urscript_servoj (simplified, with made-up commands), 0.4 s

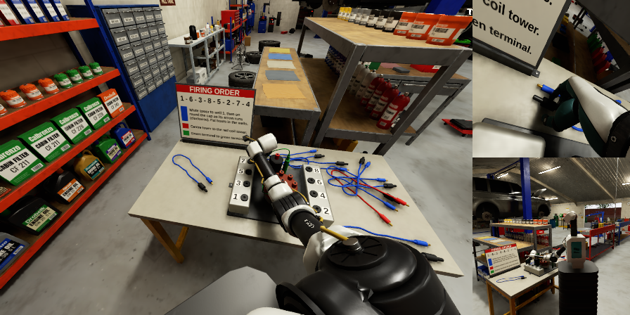R joints 34 24 61 2 -62 44, 587 -497 18, 10 9 -99, 66 -75 -1, 21, tips 15 22 124, 15 72 126, 6 43 74, -10 40 66, -22 39 60. Torso joints 365. Base. Head -30 42. Camera 77 -47 651, 62 -37 -69, -50 -87 1
servoj([0.5866, 0.4158, 1.0596, 0.0284, -1.0785, 0.7635])
rq_move(200)
set_thumb([0.015, 0.022, 0.124])
set_index([0.015, 0.072, 0.126])
set_middle([0.006, 0.043, 0.074])
set_ring([-0.010, 0.040, 0.066])
set_little([-0.022, 0.039, 0.060])
set_torso([0.365])
set_base([0.000, 0.000, 0.0000])
set_head([-0.5227, 0.7354])

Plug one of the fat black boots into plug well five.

servoj([0.5877, 0.4156, 1.0544, 0.0289, -1.0741, 0.7628])
rq_move(221)
set_thumb([0.015, 0.027, 0.124])
set_index([0.015, 0.066, 0.126])
set_middle([0.006, 0.043, 0.075])
set_ring([-0.010, 0.040, 0.067])
set_little([-0.021, 0.039, 0.060])
set_base([0.000, 0.000, 0.0001])
